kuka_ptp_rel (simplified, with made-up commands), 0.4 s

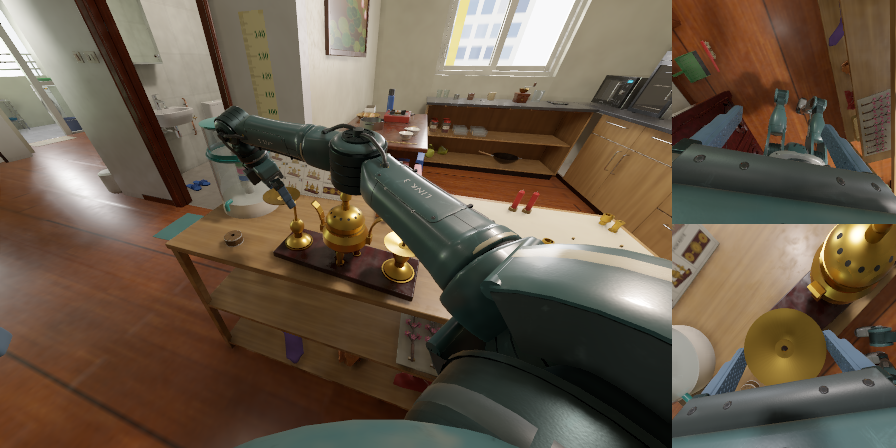R joints 98 14 -97 38 -102 101 112, 635 -265 213, 0 -38 -93, -100 2 0, 103. L joints 107 43 -64 118 -59 115 -94, 314 160 355, 0 0 -100, 0 -100 0, 110. Torso joints 334. Base. Head -37 36. Camera 99 -53 518, 65 -49 -59, -60 -80 0

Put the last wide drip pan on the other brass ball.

R: PTP_REL {A1 -0.74, A2 3.86, A3 -0.39, A4 1.92, A5 -0.57, A6 -1.67, A7 -1.52}
R: GRIP(94.0)
